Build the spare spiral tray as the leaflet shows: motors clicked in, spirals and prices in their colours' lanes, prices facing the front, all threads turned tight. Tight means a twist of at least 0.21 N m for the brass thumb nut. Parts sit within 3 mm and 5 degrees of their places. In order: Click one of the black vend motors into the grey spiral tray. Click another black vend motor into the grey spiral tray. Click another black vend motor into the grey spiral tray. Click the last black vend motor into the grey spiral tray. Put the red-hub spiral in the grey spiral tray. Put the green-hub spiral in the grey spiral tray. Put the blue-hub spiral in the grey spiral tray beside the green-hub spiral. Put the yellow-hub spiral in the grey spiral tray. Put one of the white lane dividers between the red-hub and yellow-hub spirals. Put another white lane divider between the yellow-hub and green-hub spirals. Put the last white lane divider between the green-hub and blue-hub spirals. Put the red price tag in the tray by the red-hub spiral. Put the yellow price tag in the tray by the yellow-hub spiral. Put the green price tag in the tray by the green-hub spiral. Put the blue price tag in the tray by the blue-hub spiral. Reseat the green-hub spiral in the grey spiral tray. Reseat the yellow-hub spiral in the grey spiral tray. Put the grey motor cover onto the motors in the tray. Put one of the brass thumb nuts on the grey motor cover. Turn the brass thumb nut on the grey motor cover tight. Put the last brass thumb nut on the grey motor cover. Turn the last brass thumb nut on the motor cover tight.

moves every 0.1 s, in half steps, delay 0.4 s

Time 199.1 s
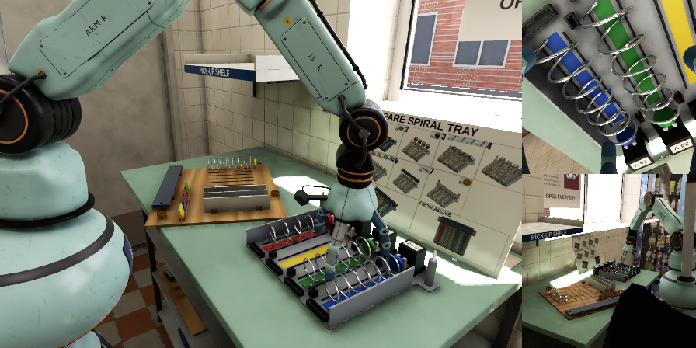C521 R539591387498600509551493586141t500422647i569540646m432539647e480466384

R500500500502500501500
R503502499505500503500
R504504497507500503500
R504508497507500503500
R502510496506500505500
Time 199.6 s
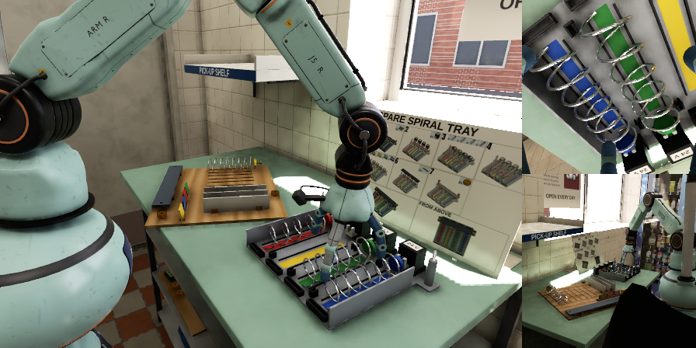C521 R538592387496600509551495586142t500421647i569540646m432539647e481467384

R501510498506500505500
R502510501
R499512502
R499512502
R499512502
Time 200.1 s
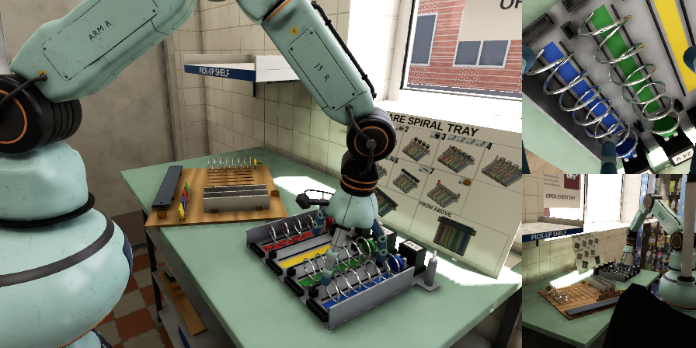C521 R539594387492599514551492585142t500421647i569540646m432539647e483469382

R501510503
hold
R500502500
hold
hold
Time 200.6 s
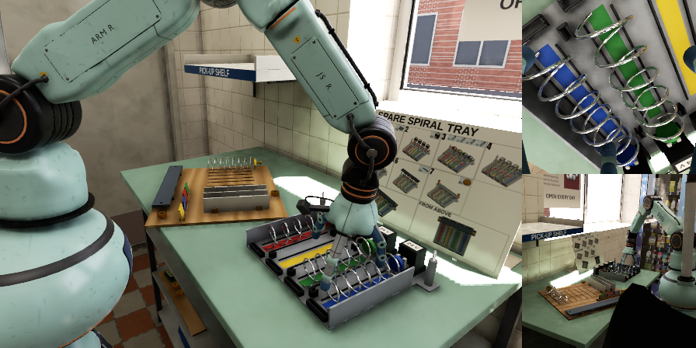C521 R538597387491598516552491585142t500421647i569540646m432539647e485472382

Rt500501499m503499500
Rt500502500m504498500
Rt500503500
Rt500504500m504497500
Rt500504500m505497500
Rt500504500m505497500
Rt500505500m505497500
Rt500505500m506497500
Rt500506501m508496501
Rt500507501m509495501
Rt500509501m508494501
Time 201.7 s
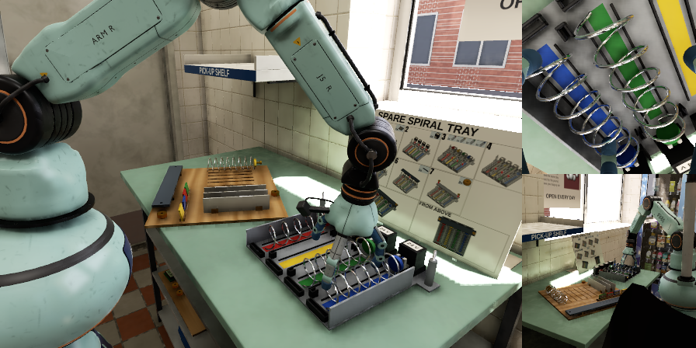C521 R539597387491598515552491585132t500428646i569540646m439535647e485472382

Rt500509501
R500496500t500510501
R500484500t500511501
R500470500502500501500
R502456496507500503500
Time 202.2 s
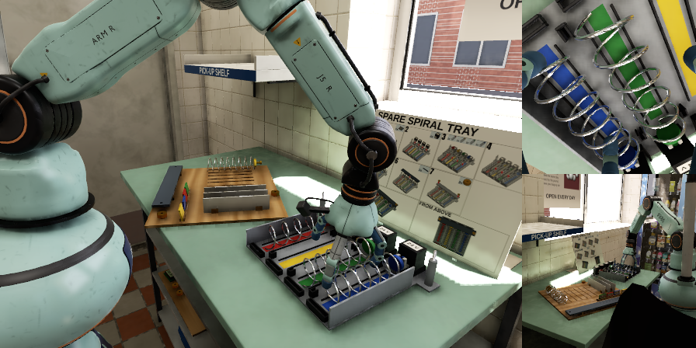C521 R538597387491598515552491585128t500431646i569540646m442536646e485472382

R503448493514500507500
R508456488522500510500
R509470486524498514500
R508486488524498514500
R504500491522500510500
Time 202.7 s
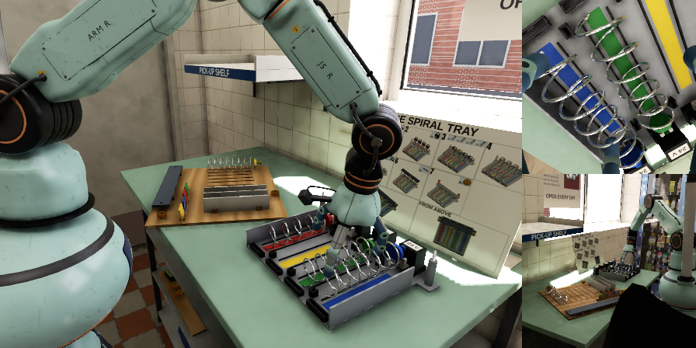C521 R539590387489598519552490585127t500434647i569540646m442538646e483469381

R503516493514500507500
R502524496507500503500
R501516498
R500506500
hold
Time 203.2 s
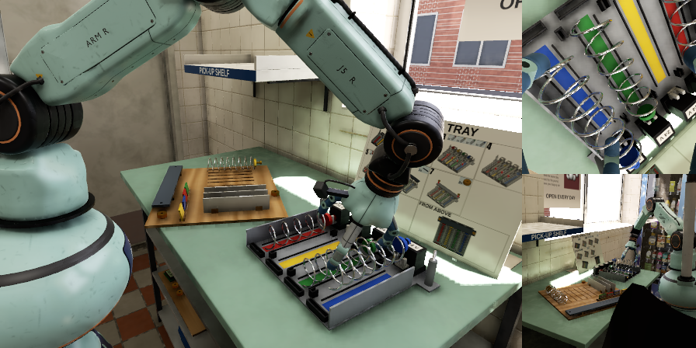C521 R540585385479591536553479582127t500434647i569540646m442538646e486474373

hold
R499504497502500501500
R497508496505500504500
R498510495506500505500
R498508495505500503500
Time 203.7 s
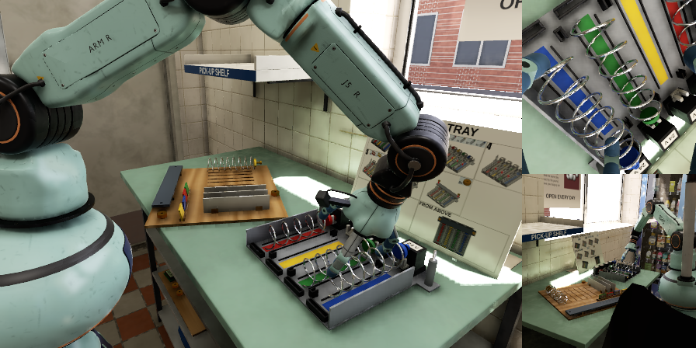C521 R540588385477589539554478581127t500434647i569540646m442538646e488478372

hold
hold
R500500500
hold
R500500500502500501500
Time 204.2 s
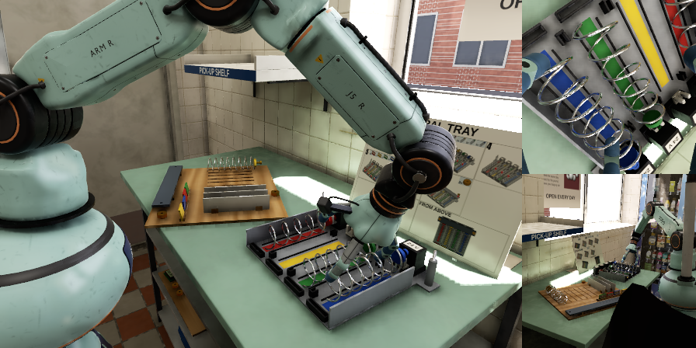C521 R540590384474587543554476581127t500434647i569540646m442538646e489481370

R501500498505498504500
R502500496506498505500
R501504498505500503500
R503508499504500502500
R502510501504500502500
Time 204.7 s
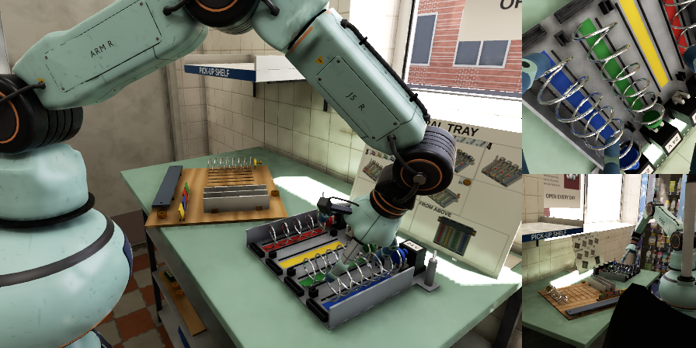C521 R540590384474586543554476580127t500434647i569540646m442538646e489481370

R502512501
R502510501
R502510501
R502512501
R500512500
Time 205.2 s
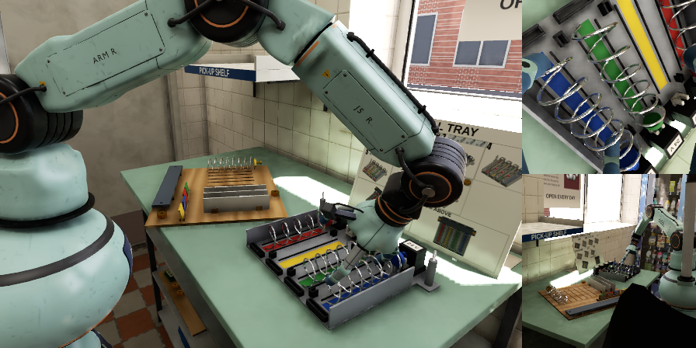C521 R540592383471583547555475580127t500434647i569540646m442538646e491486369

R500506500
hold
hold
R500500500502500501500
R501498498
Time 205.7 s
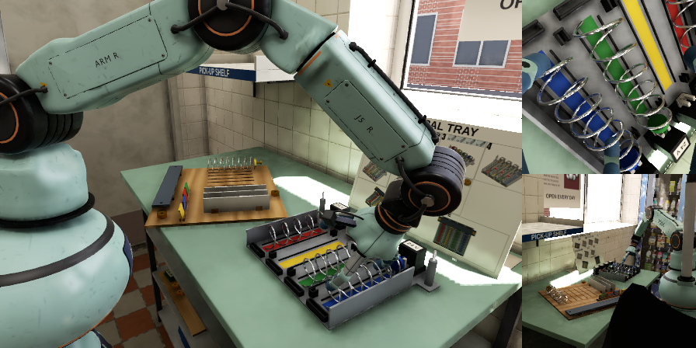C521 R540595384471583547555475580127t500434647i569540646m442538646e492488368

R501498498502500501500
R501498498504500502500
R503500499
hold
hold
hold
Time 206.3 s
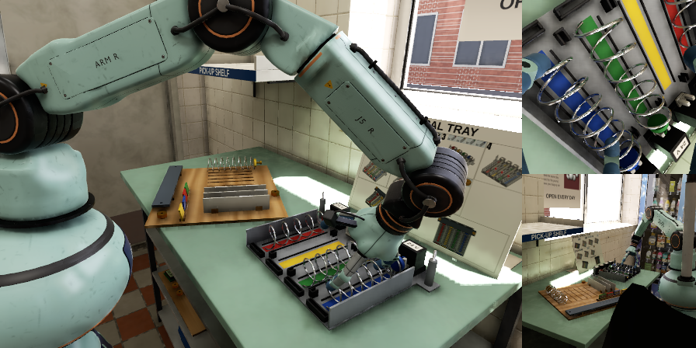C521 R540595383470583547555474579127t500434647i569540646m442538646e492489368

R497500501
R496500503498502499500
hold
R499500502
hold
hold
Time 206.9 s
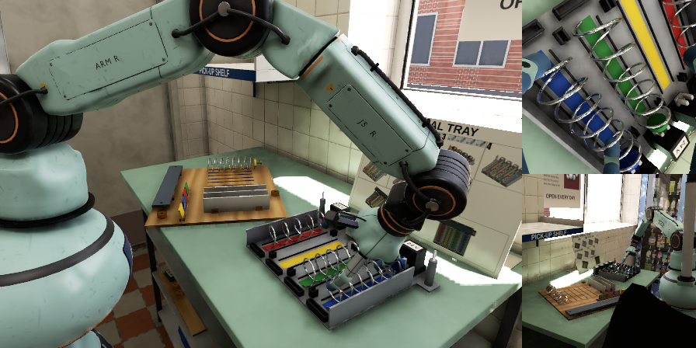C521 R541595383470582549555474579127t500434647i569540646m442538646e493490368

Rt500495500m499500501
Rt500496500m502499502
Rm505498503
Rt500498500m505498503
Rt500499501m504498503
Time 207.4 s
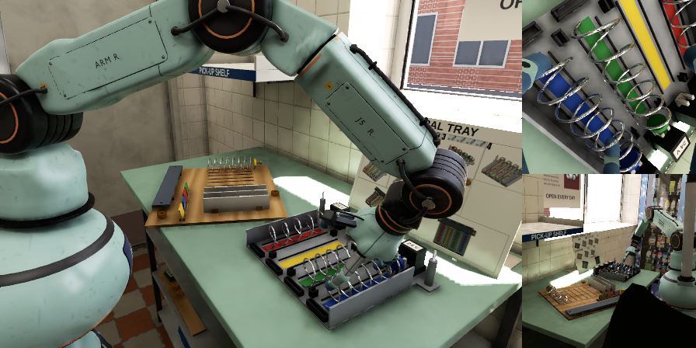C521 R540595384470582548556474579127t500434647i569540646m442538646e492489368

Rt500500501m500499502
Rm495501500
Rm489504497
Rm486505495
Rm491505497
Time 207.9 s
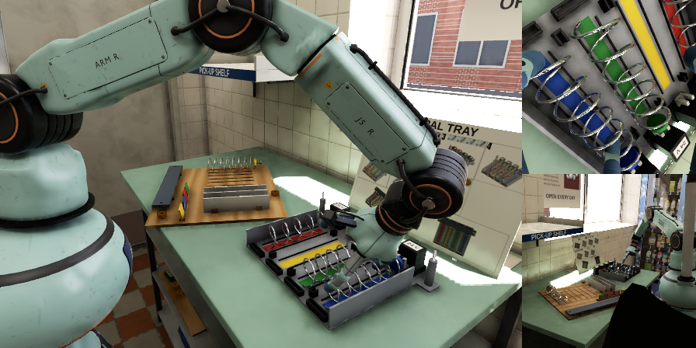C521 R540595384470582548556474579130t500429647i569540646m443538649e492489368

Rt500501499m498502499
Rm503500500
Rm503499501
Rt500499500m501498501
R499496497t500498500m498498501
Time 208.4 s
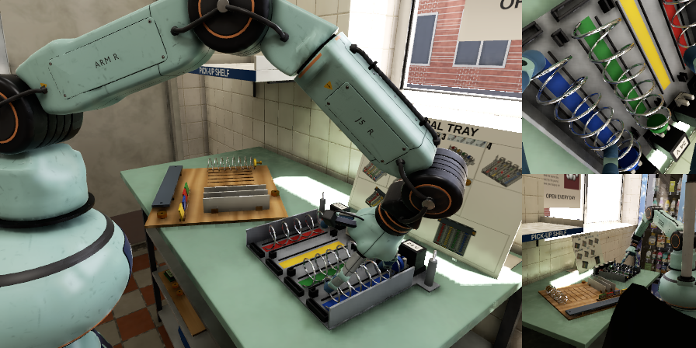C521 R540595384470582548556474579138t500430648i569540646m431543646e492489368

R499492493t500497500
R503486490
R505482489
R507482490
R506486492m500499500
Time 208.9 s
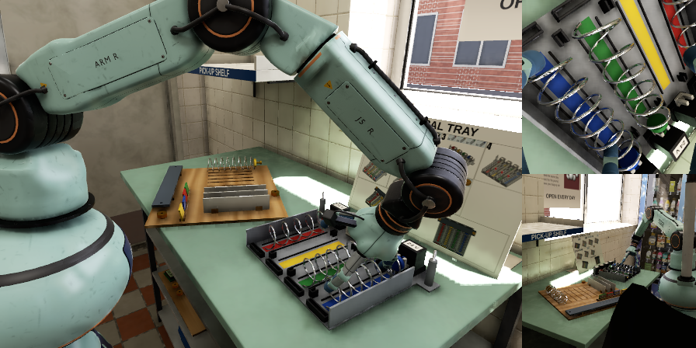C521 R540594383470582548556474579137t500429647i569540646m432541647e492489368

R504492495
hold
R500500500
hold
R499498502t500502500i495497500m504497499
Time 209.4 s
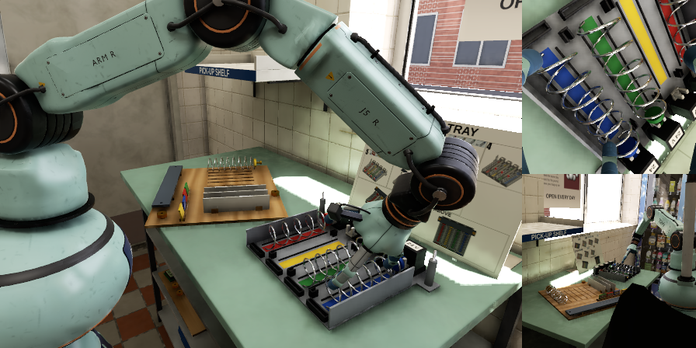C521 R542590381470583548556474579138t500427647i569540646m431540647e491488367

R497488505m508495499
R493478514498500499500m505497500
R484476532498502499500t500501500i496498500m504498500
R476480551496504498500t500501501i494496501m506497501
R470488563496504498500t500518502i473484502m527484501
R465494572496504498500t500504501i491495501m508495501
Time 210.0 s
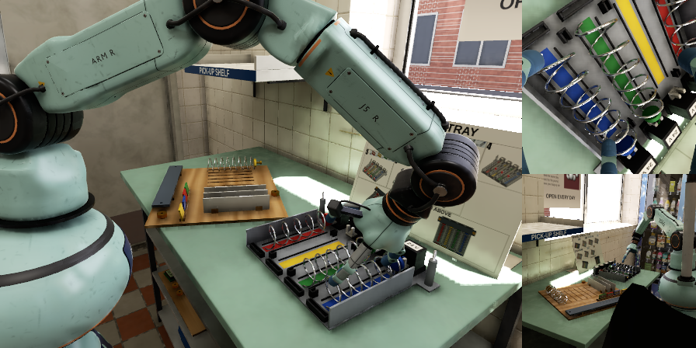C521 R541588382470583548556474579129t500429647i564537647m437536647e491487367

R462498584496506498500t500520500i475486499m524486499
R459498591495506497500t500490498i514508498m485509498
R454498596495506497500
R453498597495506496500
R453498597497508496500
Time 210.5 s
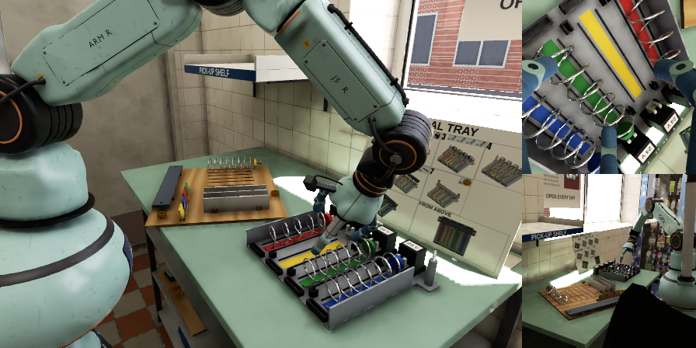C521 R534585397474585546558476577096t500439648i547527649m453527648e486475375

R453498597496508498500
R453498597496508498500
R454498600495506496500
R454498600495506496500
R453498599497508496500
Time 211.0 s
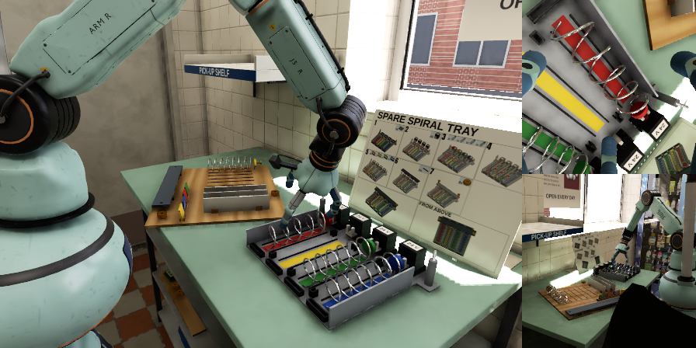C521 R521585423480588544563477574123t500430647i560534647m440535647e479464390

R453498599496508498500
R453498597496506498500
R453498597497506496500
R453498597497508496500
R453498599497508496500
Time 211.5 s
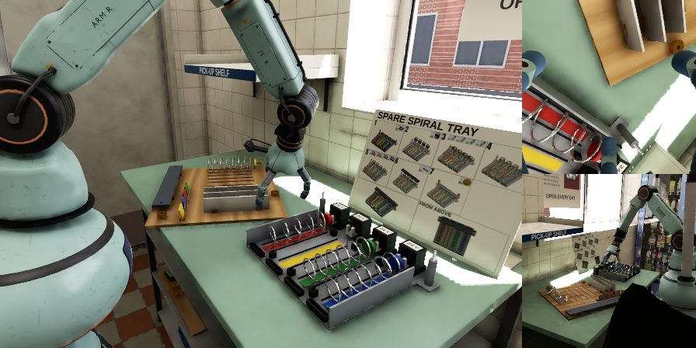C521 R509584448485590541566478572123t500430647i560535647m439535646e470458405

R455498598497506496500
R455498598497506496500
R453498597497508496500
R453498597497508496500
R453498597497508496500
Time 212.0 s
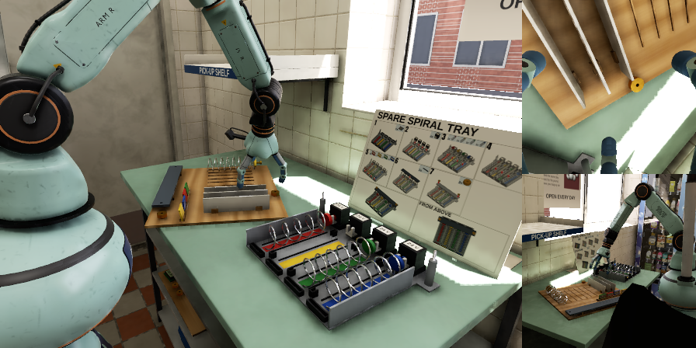C521 R495584477491592538571479567123t500430647i560535647m439535646e460456420

R452498601497508496500
R453498599497508496500
R453498599497508496500
R453498599500508496500
R453498597500508496500
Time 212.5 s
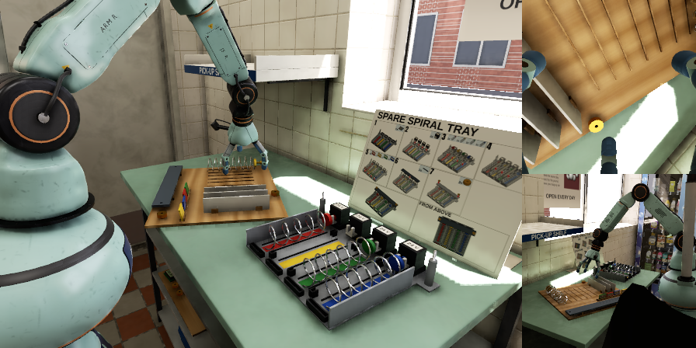C521 R483584503497594535575479563123t500430647i560535647m439535646e451459434

R454498596497508496500
R459500587497506496500
R463500578499506497500
R469500565501506498500
R472498558499504497500
